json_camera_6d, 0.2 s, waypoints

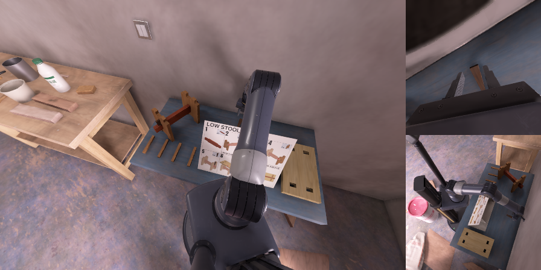R 272 -135 1000, 0 54 84, 87 42 -27, 46. Base. Camera 806, 0 -55 -83
{"arm": {"position": [0.272, -0.135, 1.000], "rotation": [0.497, -0.731, 0.468, 0.868, 0.416, -0.272], "gripper": 0.046}, "base": [0.000, 0.000, 0.000]}

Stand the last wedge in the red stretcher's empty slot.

{"arm": {"position": [0.274, -0.126, 1.015], "rotation": [0.497, -0.734, 0.462, 0.868, 0.418, -0.269], "gripper": 0.046}, "base": [0.000, 0.000, 0.000]}
